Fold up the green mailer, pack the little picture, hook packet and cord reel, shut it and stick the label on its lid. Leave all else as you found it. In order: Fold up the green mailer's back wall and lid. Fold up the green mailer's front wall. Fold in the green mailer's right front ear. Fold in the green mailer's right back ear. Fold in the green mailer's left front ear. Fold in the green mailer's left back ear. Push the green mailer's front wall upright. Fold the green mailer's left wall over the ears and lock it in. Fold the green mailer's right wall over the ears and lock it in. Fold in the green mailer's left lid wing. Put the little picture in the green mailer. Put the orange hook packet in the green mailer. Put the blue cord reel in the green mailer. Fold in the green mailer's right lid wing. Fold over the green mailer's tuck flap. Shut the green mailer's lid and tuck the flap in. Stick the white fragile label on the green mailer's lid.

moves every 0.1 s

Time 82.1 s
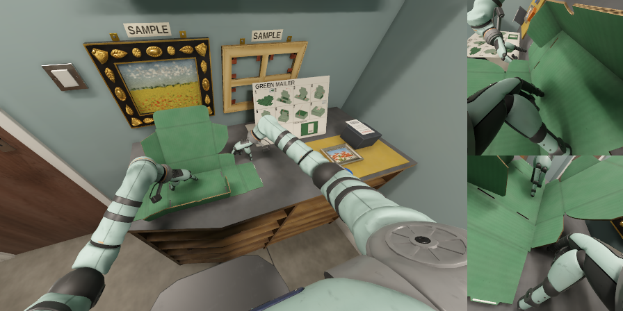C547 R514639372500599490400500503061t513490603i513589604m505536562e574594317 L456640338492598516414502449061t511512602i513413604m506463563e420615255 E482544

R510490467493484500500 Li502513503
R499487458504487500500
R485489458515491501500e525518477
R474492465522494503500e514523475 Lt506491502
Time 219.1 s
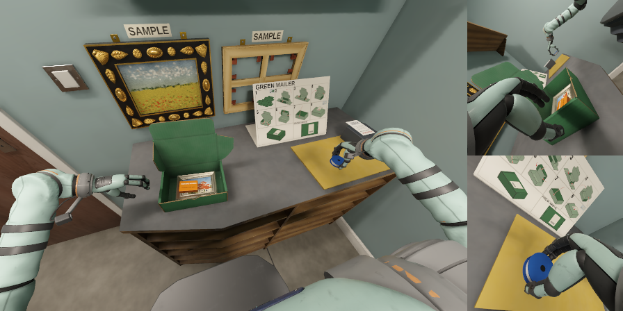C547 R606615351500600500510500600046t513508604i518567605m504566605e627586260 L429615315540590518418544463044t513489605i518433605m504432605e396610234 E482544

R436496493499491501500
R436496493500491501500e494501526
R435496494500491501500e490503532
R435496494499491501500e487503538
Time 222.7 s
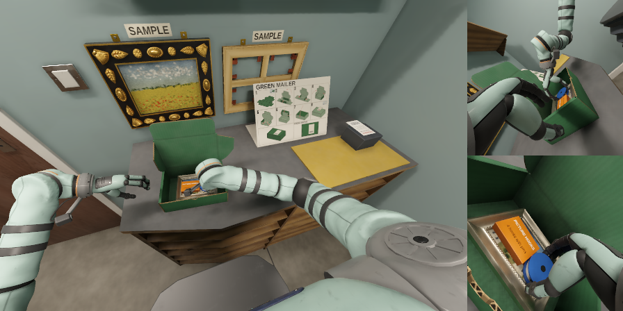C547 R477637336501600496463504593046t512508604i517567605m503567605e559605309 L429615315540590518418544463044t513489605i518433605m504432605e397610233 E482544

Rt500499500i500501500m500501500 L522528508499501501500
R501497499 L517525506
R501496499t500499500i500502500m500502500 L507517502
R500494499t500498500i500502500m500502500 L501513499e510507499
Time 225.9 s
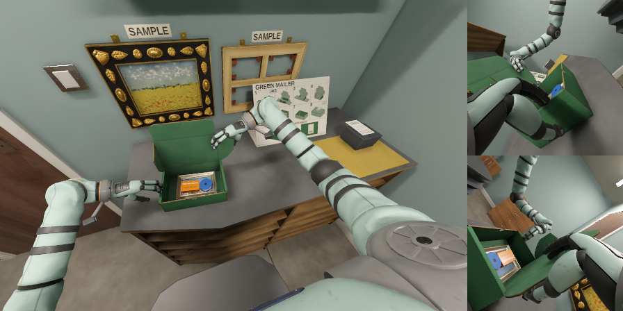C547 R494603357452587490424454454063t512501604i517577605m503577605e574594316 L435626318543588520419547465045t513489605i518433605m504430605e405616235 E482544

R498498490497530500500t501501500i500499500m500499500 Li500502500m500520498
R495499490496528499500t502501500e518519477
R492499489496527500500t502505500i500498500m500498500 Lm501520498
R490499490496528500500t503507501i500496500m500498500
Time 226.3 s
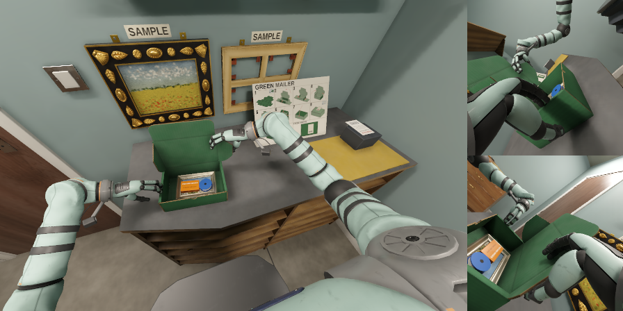C547 R493603352454588511412453498060t510502604i517575605m504576605e583603306 L434626318543588520419547465044t513489605i518434605m503431605e404616235 E482544

R487499490496526500500t503505501i500498500e500515484
R482499488501520500500t503502500m499500500 Li500501499
R476499487507512499500t503502500i500499500m499499500 Lm500520497
R471499489511500498500t503497500i500503500m500502500
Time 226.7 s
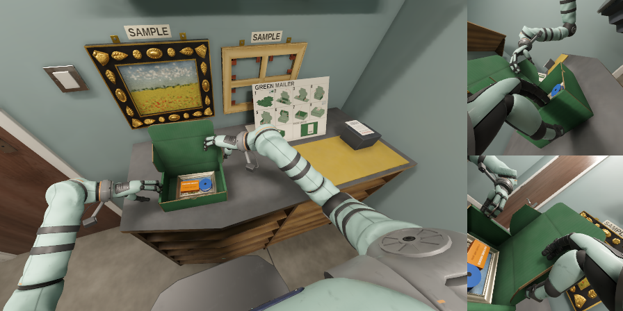C547 R486603348459587526415453524057t510504604i517573605m503575605e579610301 L434626319543588520419547465044t513489605i518434605m503431605e404616235 E482544

R467499493513489497500m500502500 Li499500500
R473500499512487498500t504498500 Li500499501m501520498
R486500501506492499500
Rt503503500
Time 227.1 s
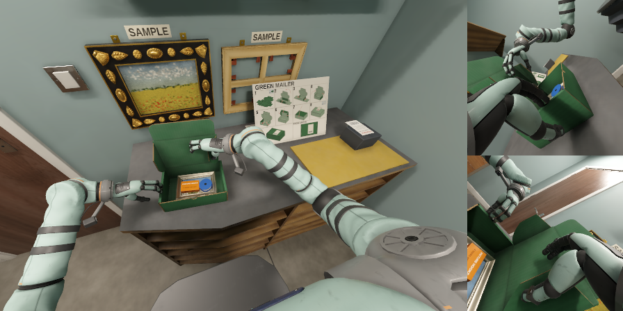C547 R477603346457584533412453504065t513499604i517576605m503576605e574608304 L435626319543588520419547465044t513489605i518433605m503431605e404616235 E482544

hold
Rt502504501 L499500501500500500500
Rt501505501 Lm501521497
L499502500
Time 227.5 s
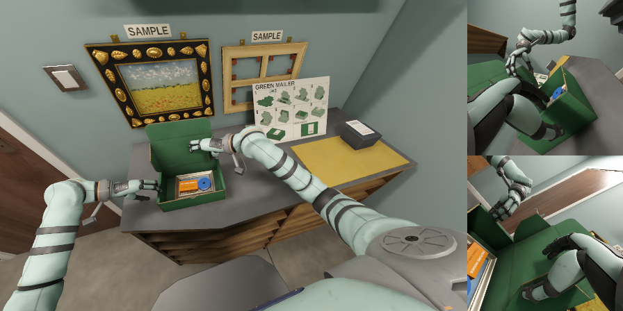C547 R477603346457584533412453504062t514501605i517576605m503576605e574608303 L435625318544587522420549466040t513489605i518433606m504441605e405616234 E482544

Rt500504500 Lm500510498
Lm500508498
R499499499501499500500t499503500 Lm500506499
R489501505507488501500t499502500 L499511497497500503500m500505499
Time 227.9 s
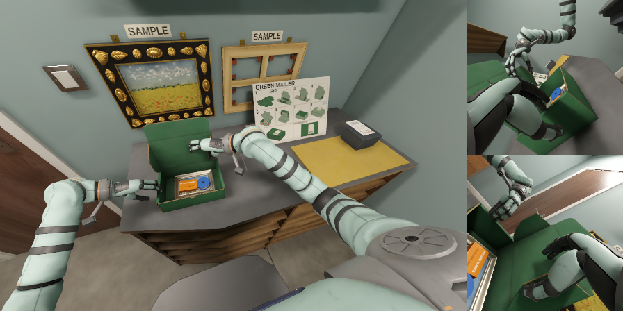C547 R477603346456584533412453503060t514503605i517576605m503576605e574608303 L435625318543588521419548466039t513489605i518433606m504441605e404616234 E482544

R477502514516472502500e488484520 L498520496495500505500m500503499
R480501515515475503500e485487517 L498522496495501505500m500504500
R490500509507489502500t499501500e492495507 Lm501506502
Rt498501500e498499502 Li500501500
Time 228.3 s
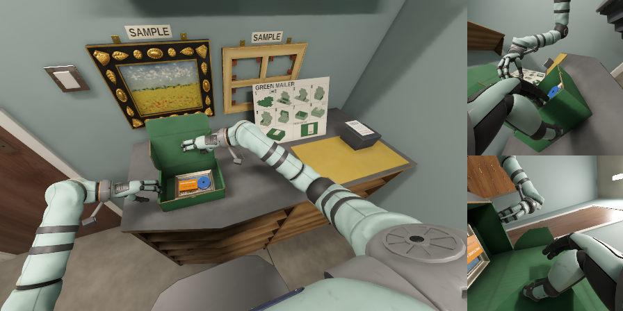C547 R469603351444577532417453470060t514503605i517576605m503576605e570603310 L434627318542589520418546465045t513489605i518431606m502432602e404616235 E482544

R500500501501500500500t497501500
Li500503500m502510504
Rt497500500 Lm502511505
Li500504499
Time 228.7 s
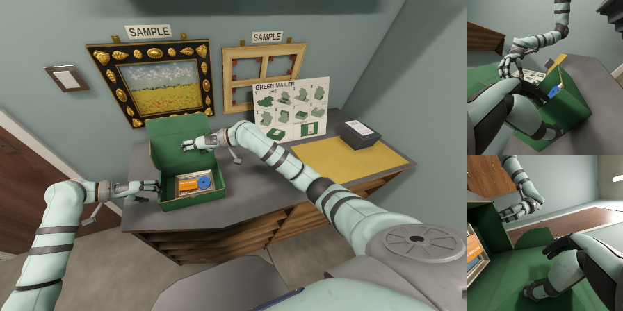C547 R469603351444576533417453469060t514503605i517576605m503576605e570604310 L434627318542588520419547465046t513489605i518430606m503431602e404616235 E482544

Rt497500500 Lm502511505
Rt497500500 Li500505500m502512505
Rt497500500 Li500504500
Rt497500500
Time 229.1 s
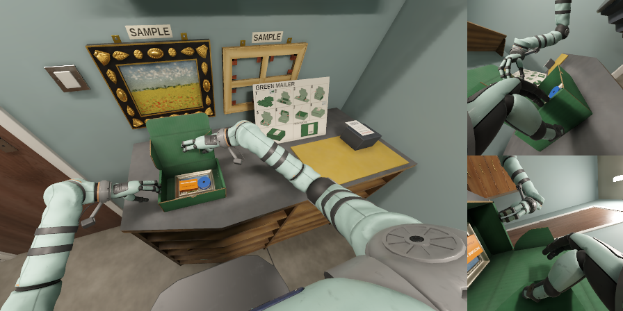C547 R470603351444576533417453469061t513502605i517576605m503576605e571604311 L433626318543588521419547465045t513489605i518432605m503430605e404616235 E482544

Rt497500500
R508499494495506499500 Li500503500m502513503
R519498484488515497500
R500500503500499500500e499500500 L501499502500500500500m502513503
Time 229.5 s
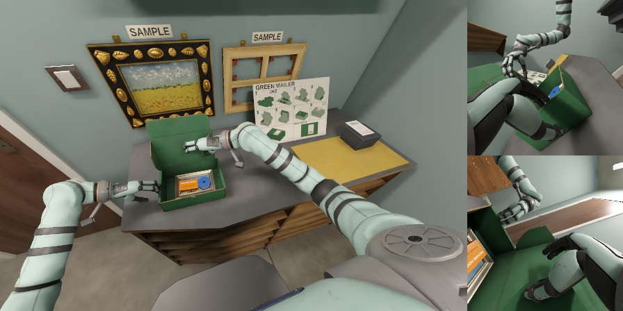C547 R474603347450580532414453482061t511502605i517576605m503576605e576604309 L433626318543588521419548465045t513489605i518433605m503430605e405616235 E482544

R490501512e488498506
L501503502i500499500
Rt500501500 Li500497500m500507498
Lm499506498
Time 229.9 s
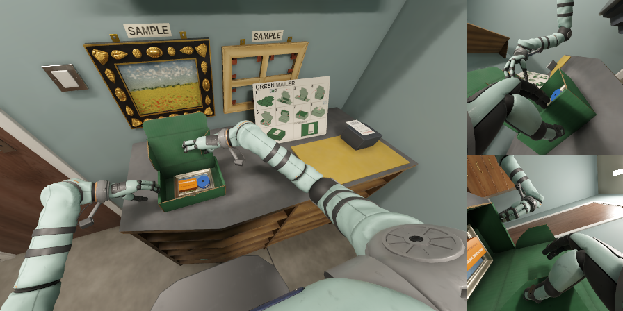C547 R471603349446578532416453473062t511502605i517576605m503576605e572603309 L433625318544587522420550466042t513489605i518434605m505435609e404616234 E482544

Rt501501500 Lm500505497
Lm500505498
Lt500499500i500501500m500505498
R495498501498500500500t501502500 L500508498497499504500t499500500i500500501m499504498
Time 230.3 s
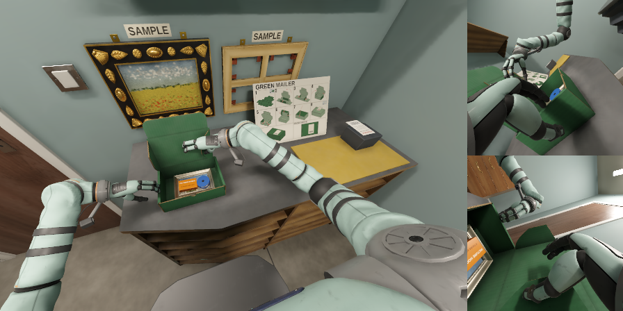C547 R471603349446578532416453473062t512501605i517576605m503576605e572603309 L433625318544587522420549465043t513489605i518432605m505435607e404616234 E482544

R490497502496500499500 L499513497494498506500i500500501
R489498504498497499500 L499514497495498505500i500499500
R490500507501493500500 Li500501499
R491501509503491502500 L500512500497500503500i500503499m500511500
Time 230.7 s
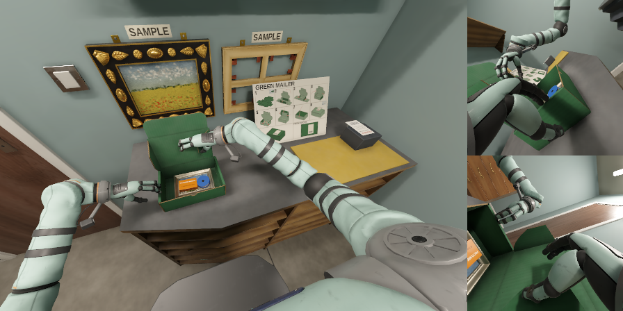C547 R467603351445579528417453470062t513501604i517576605m503576605e567601313 L433626318540589520419545462048t512489605i518430605m504428604e404616234 E482544

R492502510505491502500 Lt501500500
R495501507504493502500t499503500 Li500504500m499513501
Li500505500m499514501
hold
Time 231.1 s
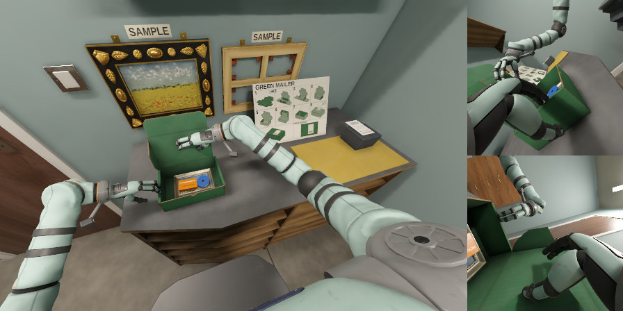C547 R464603354440576526422452459061t514503604i517576605m503576605e564600314 L433626318541589520419545462047t513489605i518430605m504428604e403616234 E482544

Li500505500m499515502
R499500501 Li500506500m500516501
Rt498501500 Lm500516501
Lm500517501
R500500501500501499500 Li500505500
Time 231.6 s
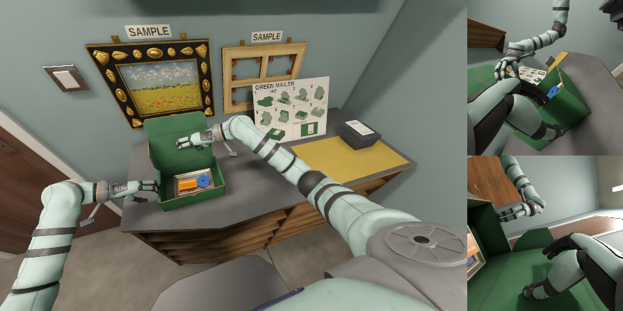C547 R464603354440576526422453460060t514503604i517576605m503576605e564600314 L433626318541589520419545462046t513489605i518432605m503429605e403616234 E482544

R509499494495507497500t497500500 Lm500517500
R521498486488515495500 L500513500m500518500
R533498490485518496500
R541500499485515497500t499499500 Lm500519499
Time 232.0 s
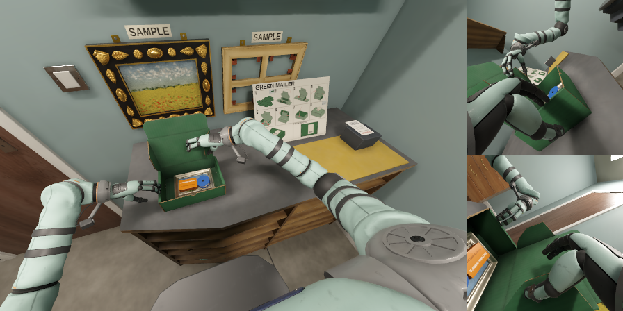C547 R474603350450583525414453482060t511503604i517576605m503576605e575600312 L433626318541589520420546462045t513489605i518433605m503429606e403616234 E482544

R539503489489509498500t501499500 Lm500519499
R531503472495504500500t501502500i500499500m500498500e535506477 Lm500519498
R517484474496510500500t502505500i500496500m500495500e521503485 Lm500519498
R502460488494521501500t501505500e502494504 Lm500519498
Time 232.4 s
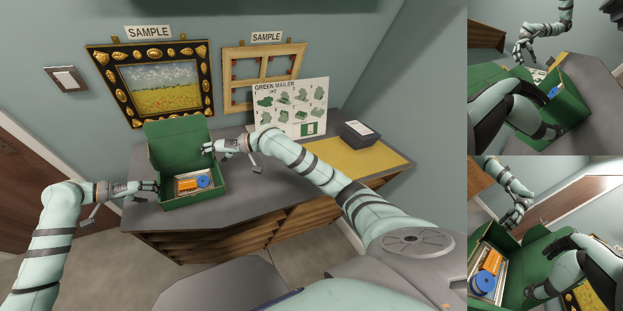C547 R487599341455586524412453504055t512505604i517574605m503573605e588601305 L433626318541589520419546462044t513489605i517434605m503431606e403616234 E482544

R486450499492527502500t501505500i500496500m500495500e479491520 Lm500520498
R475451502491529502500t500505500i500495500m500495500e459489529 Li501502500
R466455503491529502500t500501500i500499500m500499500e443484532 Lm501520498
R461458503491529503500t500505500i500497500m500498500e432479530
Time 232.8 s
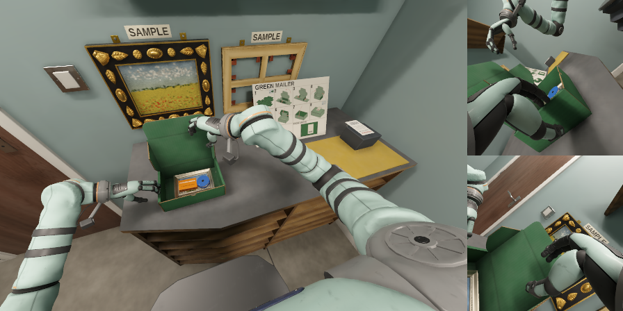C547 R479580341463588530422453541047t513510604i517570605m503569605e573595316 L433626318541589520419546462044t513489605i518434605m503431605e403616234 E482544

R458462508491530503500t500499500i501500500m500499500e426474524 Li500501500
R458467515491529502500t500504500i500497500m500498500 Li500501500
R464481528492529502500t500499500i500499500 Lm500521497
R473498540492528502500t500501500
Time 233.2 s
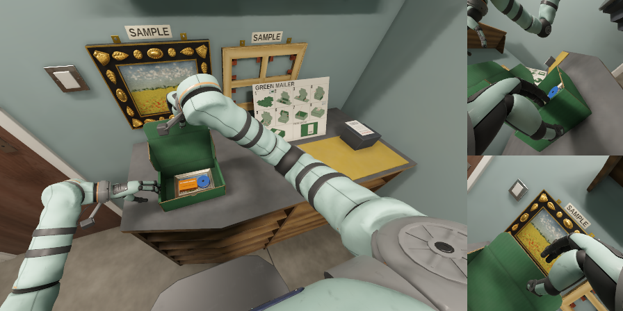C547 R462567351475591533455459580044t513511604i518568605m503568605e543584324 L433626318541589520420546462045t513489605i518433605m503430606e404616234 E482544

R485504532495519501500t500499500 Li500501500
R494504514
Lm501522496
R500501501
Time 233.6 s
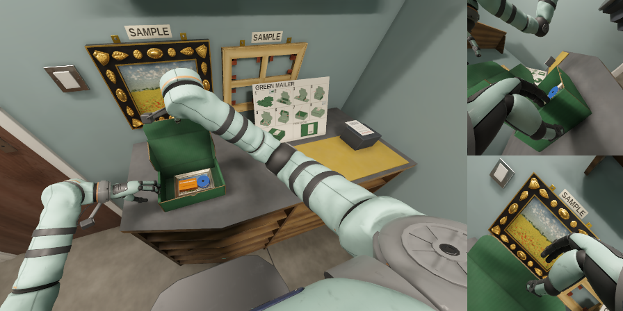C547 R459568356479592533465461585044t513511604i518568605m503568605e536581323 L433626318541589520419546462044t513489605i518433605m503431605e404616234 E482544

R500502501
R498515504500501501500 Li499500500m500522496
R497532506501501501500
R498537504501500501500 Li500499500
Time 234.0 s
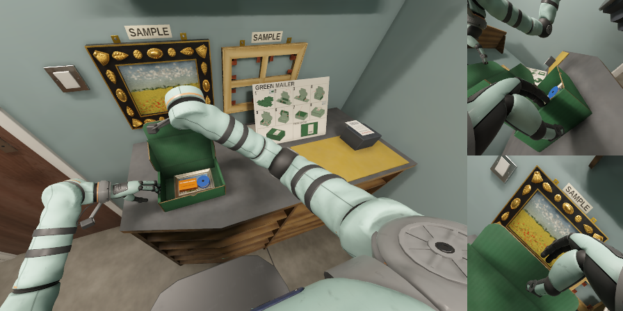C547 R459577358478591534466460585044t513511604i518568605m503568605e539585322 L433626318541589520419546462044t513489605i517434605m503431605e404616234 E482544

R499534500502499501500e515515496
R500523498518500507500e525516496
R500511497537501515500e533519494 Lm501522497
R500504494541500517500e529516493
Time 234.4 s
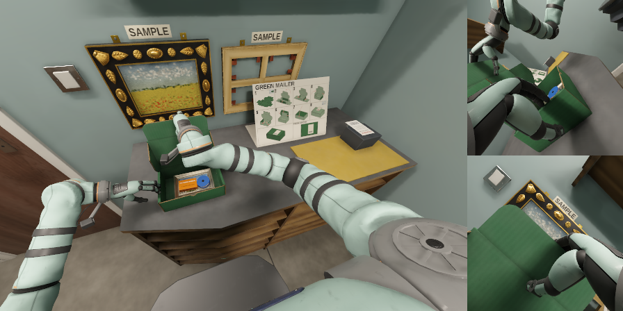C547 R459585357467569564475428565044t513511604i518568605m503568605e549593320 L433626318541589520419546462044t513489605i518433605m503431605e403616234 E482544

R500502491536499515500t500498500i500501500m500502500e520513493 Lm501523497
R502505487527499511500t500498500i500502500m500503500e513513492 Li500499500
R504510482519499507500m500502500e509514490 Lm500523496
R504514482513499505500t501495500i500503500m500504500e507514490
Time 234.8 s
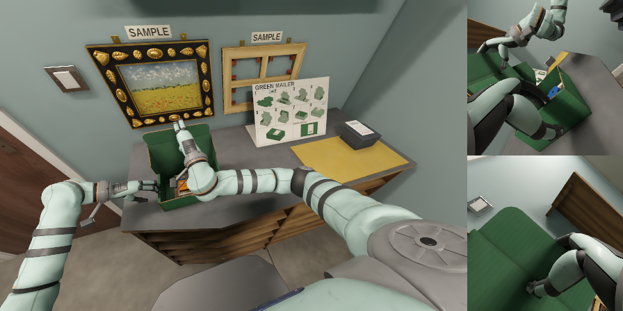C547 R460585352458538582486408536050t512509604i518574605m503570605e556598316 L433626318541589520419546462045t513489605i518432605m504431605e403616234 E482544

R503518486509500504500t501496500i500499500m500502500e505513490
R502523491506500502500t500493500i500500501m500506500e503512490
R501526495505501501500t500498500i500494502m500503500e502511491
R499525499505501502500t500495500i500497502m500507500 Li500501500m502524496
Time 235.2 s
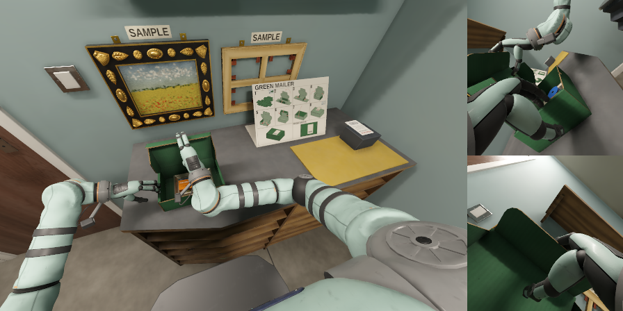C547 R462592346456527586490404525061t513503604i518580604m503574605e557604312 L433626318541589521419545462045t513489605i518432605m502432605e403616235 E482544

R498521501505500502500i500497502m500504500
R502513499499500499500
R507508497490501496500
R507505497482501493500i500496500
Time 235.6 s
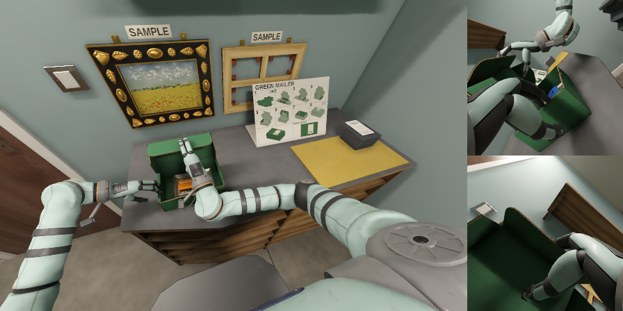C547 R464598343456529585489404527069t513500604i518582606m504583605e559606309 L433626318541589520419546462045t513489605i518432605m503431605e403616234 E482544

R504504498477501490500i500494500e503501498
R502505501475501489500i499491501m499493500e497500499
R500505505475501490500i498490501m499491500e493501499 Lm502525495
R499505506482500493500i498489501m499489501e494502499
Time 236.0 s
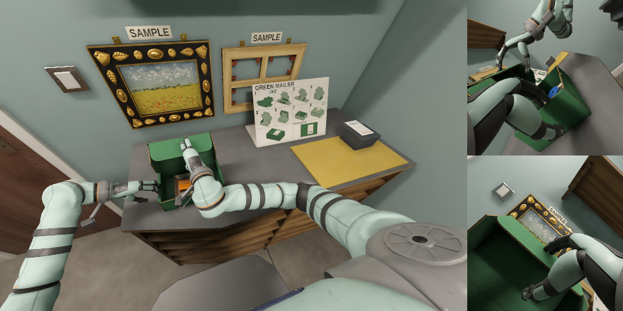C547 R465599342464563568476423559072t513500604i518581605m504588604e559607309 L433626318541589521419546462045t513489605i518432605m503431605e404616235 E482544

Ri498489501m498485501
Rm499484501 Lm501525495
Rm499486500 Lm501525495
Ri500502500
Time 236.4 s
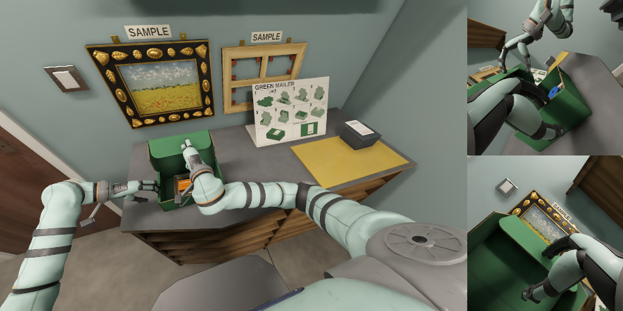C547 R465600342464566566475425561062t513500604i517572606m503577605e559607309 L433626318541589521420546462044t513489605i518433605m504432605e403616234 E482544

Ri501505500m500491500
Ri501506500m500494501
R498500502498500499500m500496501
R497489503491498496500t500494500i500508499m500503501 Lm500525495
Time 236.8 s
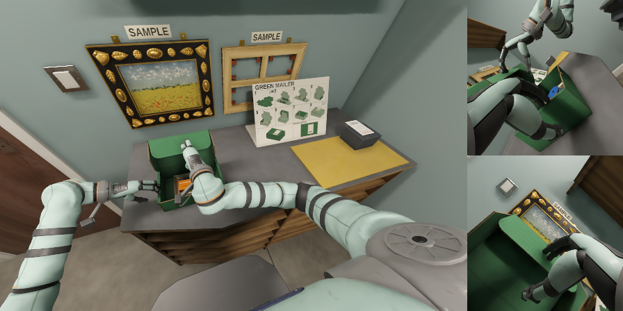C547 R465600342465568564474427563063t513500604i518578606m503574605e558607309 L433626318541589521420546462044t513489605i518433605m504432605e403616234 E482544

R494476504483494493500m500506501e487488512
R493467506477493490500i500505500m500508501e475483515
R493464507474495487500m501507500e462481512
R494475504481496490500m501505499e468486506
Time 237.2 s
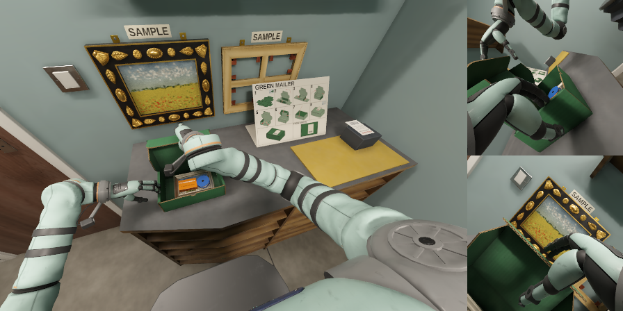C547 R463587343473590535459456580077t513494604i518585606m503582606e548601313 L433626318541589520419546462044t513489605i518433605m504432605e403616234 E482544

R497490500 Lm500525496
R499498500 Lm500525496
R500499501500500500500
hold
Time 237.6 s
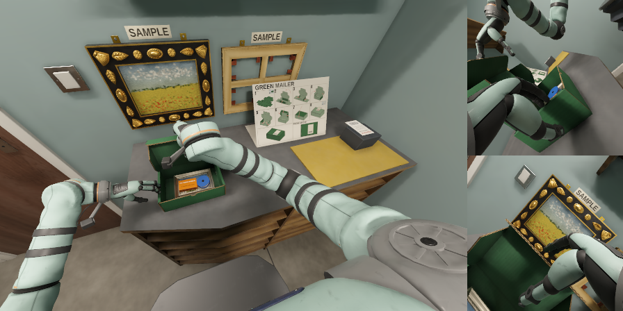C547 R463586343474591532457460581078t513494604i518584606m504584605e544599314 L433626318541589520419546462044t513489605i518433605m503432605e403616234 E482544

R498500502499500499500t500498500i500502500m500502500
R492502513489502493500i500503499m500503500e483489505
R485505524477503486500i500502500e470469514
R488511514478502488500t500497499i500504499m500504500e478474512
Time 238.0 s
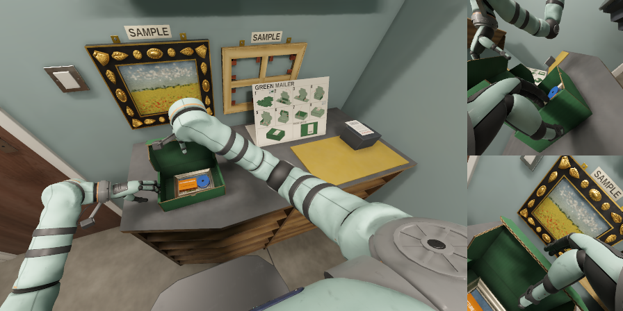C547 R460588348487598512455483588081t513492604i518586605m504587605e538593317 L433626318541589520419546462044t513489605i518433605m503432605e403616234 E482544

R498517496486501493500e498489506
R506514481490501496500e505500502
R511504472491500497500t500499500i500499500m499500500
R510502469491500497500i500499500
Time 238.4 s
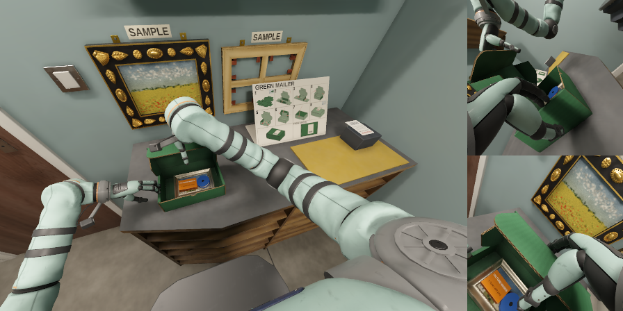C547 R463592338493600497455500589081t513489603i518588605m503589605e537591318 L433626318541589521419546462044t513489605i518433605m503432605e403616234 E482544

R508504471491500497500t500503501i500497501m500497500e507495505 Lm501525495
R507509474492500497500t500503501i500499500e515487512
R507513477494500498500t500501500m500499500e515489510
R505513482496500499500t500501500e511497504
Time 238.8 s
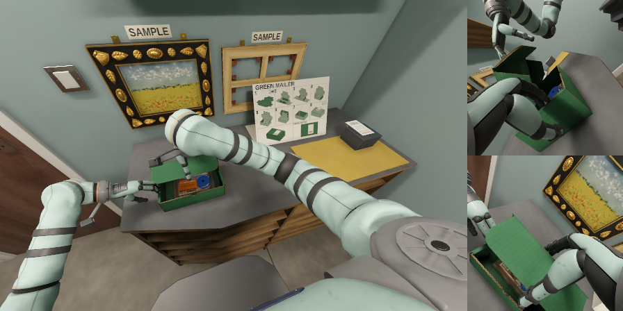C547 R467596327496599488456509589081t513492604i518586605m503587605e542589320 L433626318541589521420546462044t513489605i518433605m504432605e404616234 E482544

R503512488t500504501i500498501m500499500e506504499 Lm500525494
R501511493501500500500t500507502i500497501m500498500e504509496
R500509496503500500500e503510495
R499507498505499501500t500506501i500496501m500497500
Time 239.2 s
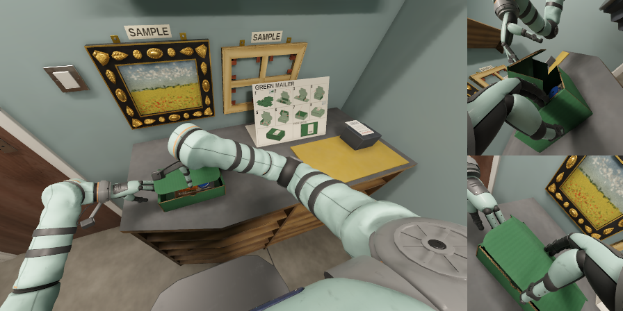C547 R468601323495599490456506589075t513498606i518584606m503586605e544592319 L433626318541589520420546462044t513489605i518433605m504432605e403616234 E482544

R499507500507500502500i500496501m500497500
R498507501510500503500
R498507501513500504500t500501500i500497500m500498500
R498509501517500506500t500501500i500497500m500498500 Lm500524495
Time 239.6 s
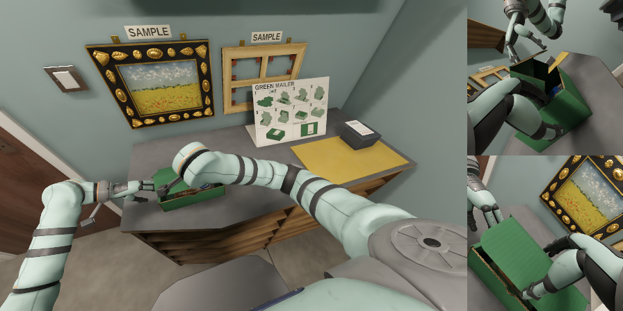C547 R468604323489599508456488589069t513501606i518582606m503583605e546596317 L433626318541589520419546462044t513489605i518433605m504432605e403616234 E482544

R498510501521500507500t500502500i500497500
R498510501522500507500i500497500m500498500
R498511502521500507500t500502500
R498512502520499507500t500502500i500497500m500498500
